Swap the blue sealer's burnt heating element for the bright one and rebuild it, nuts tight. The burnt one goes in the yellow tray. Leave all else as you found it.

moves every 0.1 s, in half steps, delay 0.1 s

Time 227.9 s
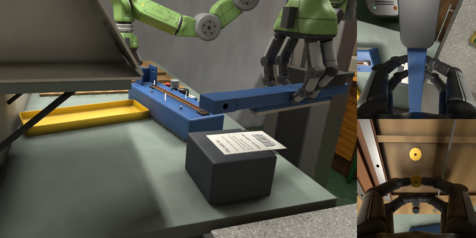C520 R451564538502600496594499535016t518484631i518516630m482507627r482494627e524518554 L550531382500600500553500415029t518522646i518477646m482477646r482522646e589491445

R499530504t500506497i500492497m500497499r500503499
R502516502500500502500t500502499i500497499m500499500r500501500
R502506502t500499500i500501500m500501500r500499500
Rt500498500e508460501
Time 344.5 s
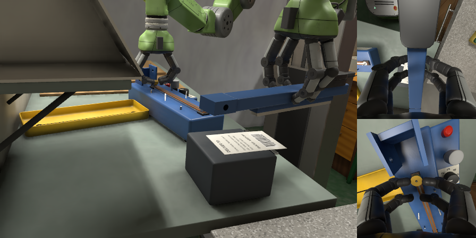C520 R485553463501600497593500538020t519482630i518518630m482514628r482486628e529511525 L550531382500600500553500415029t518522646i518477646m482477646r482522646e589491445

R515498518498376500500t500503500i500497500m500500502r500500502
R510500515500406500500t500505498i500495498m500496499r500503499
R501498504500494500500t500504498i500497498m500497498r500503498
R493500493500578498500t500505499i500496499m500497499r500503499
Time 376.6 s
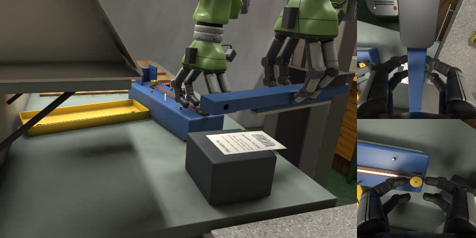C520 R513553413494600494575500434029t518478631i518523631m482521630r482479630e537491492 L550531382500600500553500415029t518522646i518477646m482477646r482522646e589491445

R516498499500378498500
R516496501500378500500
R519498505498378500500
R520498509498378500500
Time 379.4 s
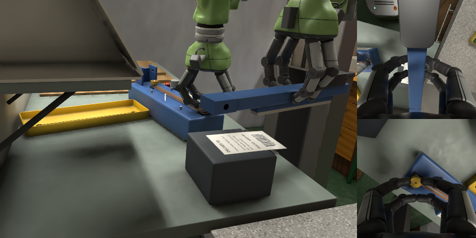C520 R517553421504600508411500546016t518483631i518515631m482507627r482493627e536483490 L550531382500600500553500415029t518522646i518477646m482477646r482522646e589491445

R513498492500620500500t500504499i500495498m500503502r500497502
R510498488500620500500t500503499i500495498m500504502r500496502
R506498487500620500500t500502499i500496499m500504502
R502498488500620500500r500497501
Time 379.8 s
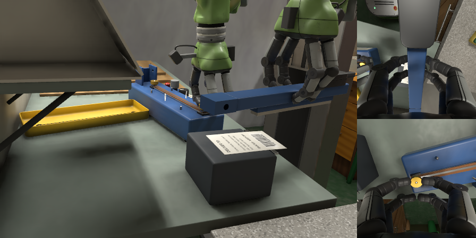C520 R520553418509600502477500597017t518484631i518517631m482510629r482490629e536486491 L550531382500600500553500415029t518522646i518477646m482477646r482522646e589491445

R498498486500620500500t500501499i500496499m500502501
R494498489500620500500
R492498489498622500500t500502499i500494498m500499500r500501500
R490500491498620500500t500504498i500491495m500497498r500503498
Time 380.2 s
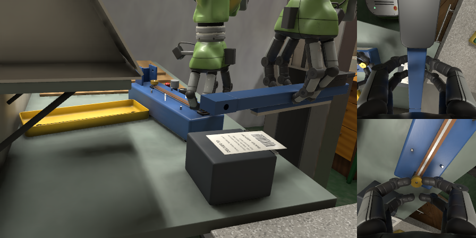C520 R519553414507600495559499581018t518483631i518517632m482512630r482488629e536489492 L550531382500600500553500415029t518522646i518477646m482477646r482522646e589491445

R487498494500620500500t500505498i500489495m500495498r500505498
R485498496500620500500m500496498
R484498499500622500500i500491496
R483498505500620500500t500504498m500500499r500499500
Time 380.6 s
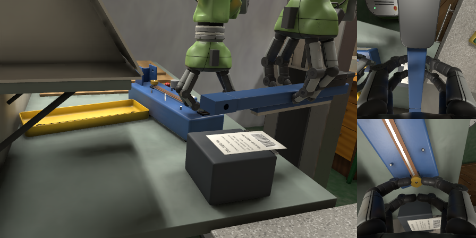C520 R516553412501600492600500507016t518484631i518516631m482508628r482493628e536491492 L550531382500600500553500415029t518522646i518477646m482477646r482522646e589491445

R483498509500620500500i500493497m500502501r500498501
R484498511500620502500t500503499i500494498r500497502
R486498514500620502500t500502499i500495498m500503502r500497502
R489498518500620500500i500496498m500503501r500497501
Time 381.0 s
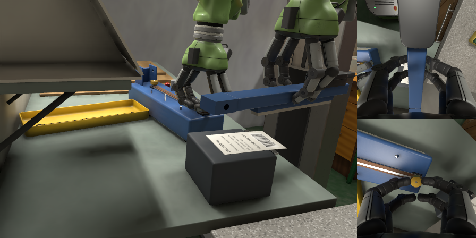C520 R512553414494600494570500429017t518483631i518516631m482509628r482491629e537492492 L550531382500600500553500415029t518522646i518477646m482477646r482522646e589491445

R493498519500622500500t500502499m500503501
R495498521500622500500
R500498522500620500500t500504498i500494497m500499499r500501499
R504498522500620500500t500506497i500491496m500495498r500504498
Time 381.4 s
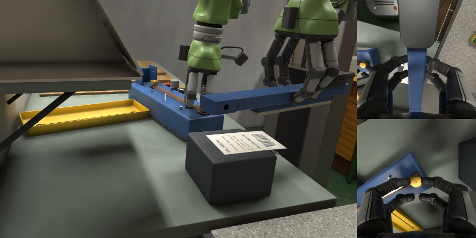C520 R511553417492600501491500400018t518482631i518516631m482512629r482488629e537491492 L550531382500600500553500415029t518522646i518477646m482477646r482522646e589491445

R507498519500614500500t500505498i500492497m500496498
R507498515500578500500t500502499i500498499m500499500r500501500
Rt500499500i500501500m500504501r500497501
R498498500500464500500t500498500i500502500m500505502r500495502
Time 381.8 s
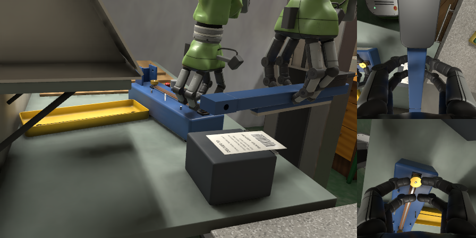C520 R512553420494600506432500427018t518482631i518516631m482509628r482491628e537491491 L550531382500600500553500415029t518522646i518477646m482477646r482522646e589491445

R493498493500410500500t500498500i500502500m500505501r500495501
R494498489500384500500t500497500i500503500m500505501r500495501
R498498488500378500500t500495500i500506499m500508500r500492500
R502498488500378500500i500504500m500507501r500493501
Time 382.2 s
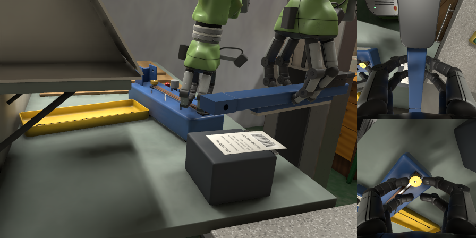C520 R511553417492600501487500401024t518479631i518519631m482515630r482485630e537491491 L550531382500600500553500415029t518522646i518477646m482477646r482522646e589491445

R506498489500378500500t500499500
R508496489498380500500t500502500m500503501r500497501
R513496490498380500500
R515498495500380500500
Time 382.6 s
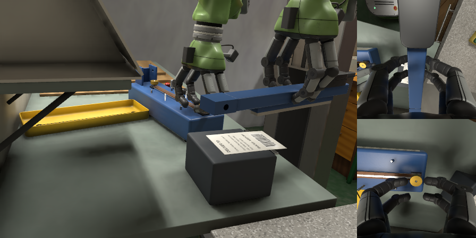C520 R512553413494600494568500426029t518477631i518522631m482521630r482479630e537491492 L550531382500600500553500415029t518522646i518477646m482477646r482522646e589491445

R518498497500378500500
R516498501500378500500
R517498503500378500500
R518498509500378500500
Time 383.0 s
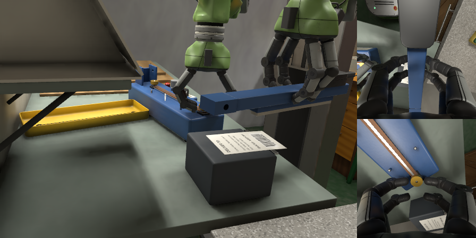C520 R515553412500600492600500505028t518478631i518522631m482521630r482479631e537491492 L550531382500600500553500415029t518522646i518477646m482477646r482522646e589491445

R518496511500380500500
R515498516500378500500
R513496516500378498500
R509498521500378498500
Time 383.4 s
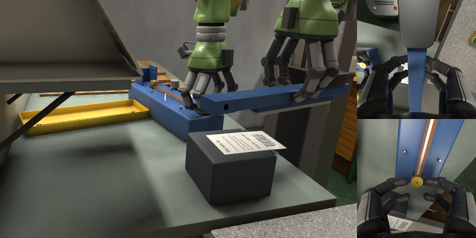C520 R519553414507600495561500580028t518478631i518522631m482521630r482479631e536489492 L550531382500600500553500415029t518522646i518477646m482477646r482522646e589491445

R506496521498378500500e497490494
R502500524500380500500e499490494
R499498520500380500500
R495496519500378500500
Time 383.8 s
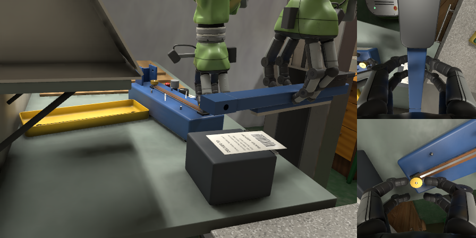C520 R520553418509600502479500598028t518478631i518522631m482521630r482479631e536487491 L550531382500600500553500415029t518522646i518477646m482477646r482522646e589491445

R491496520500378500500
R489498518500378500500
R486498514500378500500t500504500i500497500m500497500r500503500
R484498511500378500500t500506500i500495500m500495500r500505500
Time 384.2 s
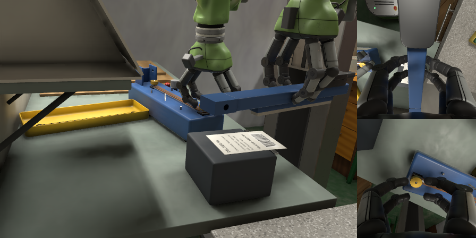C520 R517553421504600508411500546028t518478631i518522631m482521630r482479631e536484490 L550531382500600500553500415029t518522646i518477646m482477646r482522646e589491445

R485496507500386500500i500495500
R491498506500428500500t500499499i500495499m500495500r500505500
R497498505500472500500t500499499i500499499m500499500r500501500
Rt500502498i500495498m500496498r500504498
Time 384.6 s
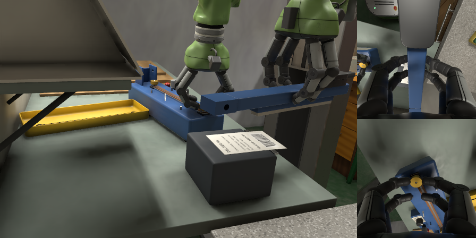C520 R515553421499600509401500483020t518481631i518517631m482516630r482484631e536481490 L550531382500600500553500415029t518522646i518477646m482477646r482522646e589491445

Rt500506497i500492496m500493496r500507496
R503496506498508500500t500506497i500491495m500492495r500508495
R509496505498548500500t500508497i500490495m500492496r500508496
R515496504500592500500i500489495m500495498r500505498
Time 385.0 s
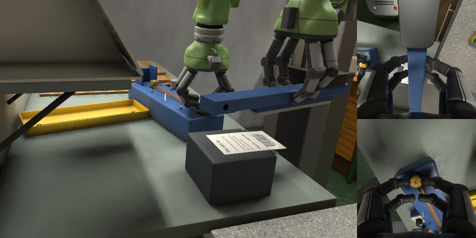C520 R515553421499600509401500488017t518483630i518515630m482509626r482491626e536481490 L550531382500600500553500415029t518522646i518477646m482477646r482522646e589491445

R516496501500616500500t500508497m500497500r500503500
R516496497500622500500
R515498493500622500500i500489495
R513498492500620500500t500506497i500491496m500500501r500500501
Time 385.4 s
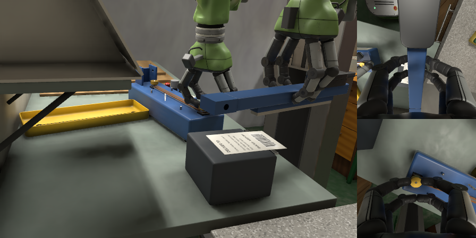C520 R518553420506600507423500564016t518484631i518516630m482507626r482493626e536484490 L550531382500600500553500415029t518522646i518477646m482477646r482522646e589491445

R509498490498620500500t500504498i500493497m500502501r500498501
R506498487498620500500t500503499i500494498m500504502r500497502
R502498488500620500500t500502499i500495498m500504502r500496502
R500498486500620500500i500496499m500504502r500496502
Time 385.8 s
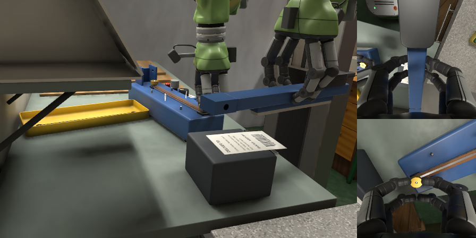C520 R520553417509600500498500600017t518484631i518517631m482509628r482491628e536488491 L550531382500600500553500415029t518522646i518477646m482477646r482522646e589491445

R496498487500620500500t500501499
R492498489500620500500i500496498m500502501r500498501
R489498492500620500500t500503499i500494498m500499500r500500499
R487498494500620500500t500504498i500491496m500497498r500503498
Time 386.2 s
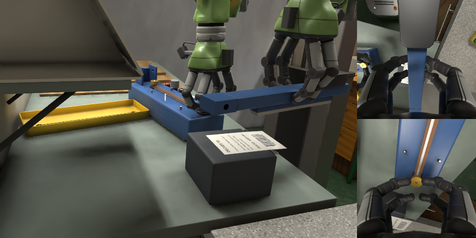C520 R518553414506600494575500566018t518483631i518517631m482512630r482488630e536490492 L550531382500600500553500415029t518522646i518477646m482477646r482522646e589491445

R483498497500622500500t500506497i500489495m500494497r500506497
R484498501498620500500i500488494
R483496505498620502500
R483496509500620500500i500490496m500499500r500501500
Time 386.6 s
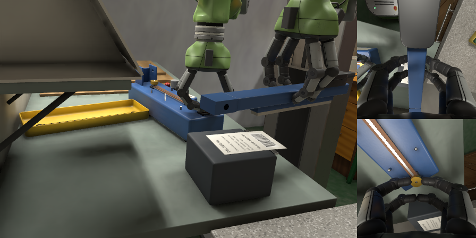C520 R515553412499600491599500486016t518484631i518516631m482507627r482493627e537492492 L550531382500600500553500415029t518522646i518477646m482477646r482522646e589491445

R484498511500620500500t500504498i500492497m500501501r500499501
R486496514500620500500t500503498i500493497m500503501r500497501
R491496518500620500500t500502499i500495498m500504502r500496502
R493498519500622500500r500496502
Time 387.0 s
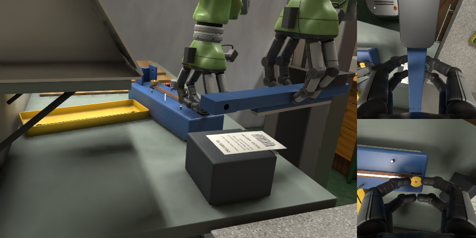C520 R512553414493600495554500416017t518483631i518516631m482509628r482491628e537492492 L550531382500600500553500415029t518522646i518477646m482477646r482522646e589491445

R495498521500622500500t500502499i500496498m500503501
R500498522500620500500
R506498521500620500500t500504499i500495498m500501500
R507498519500614500500t500503498m500499499r500501499
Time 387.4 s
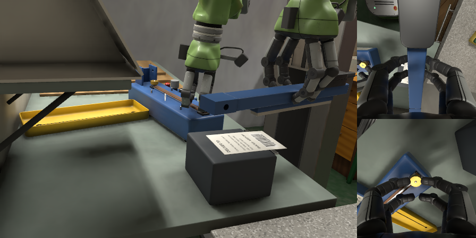C520 R511553418492600503460500408018t518482631i518516631m482512629r482488630e537491491 L550531382500600500553500415029t518522646i518477646m482477646r482522646e589491445

R507498515500578500500t500501500i500499500m500499500r500501500
R504498510500532500500t500499500i500501500m500501500r500499500
R498498500500464500500t500499500i500502500r500498500 Lt501467483i499546472m499546472r499454472
R495498493500410500500t500498499i500502499m500503500r500497500
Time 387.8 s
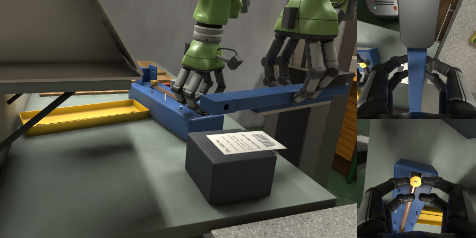C520 R512553420493600506433500425019t518481632i518517631m482512629r482489629e537491491 L550531382500600500553500415029t518522646i518477646m482477646r482522646e589491445

R496498488500384500500t500497499i500503499m500503500r500497500
R498498488500378500500t500495500i500506500m500507501r500492501
R502498488500378500500t500496500i500504500m500507501
R506498489500380500500t500499500m500506501r500494501
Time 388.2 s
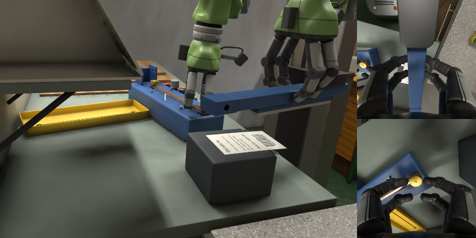C520 R511553416491600499509500400028t518477631i518521631m482517630r482483630e537491492 L550531382500600500553500415029t519522646i518477646m482477646r482522646e589491445

R508496489500378500500t500501500
R511498492500378500500t500502500
R515498493500380500500r500499500
R516498497498380500500
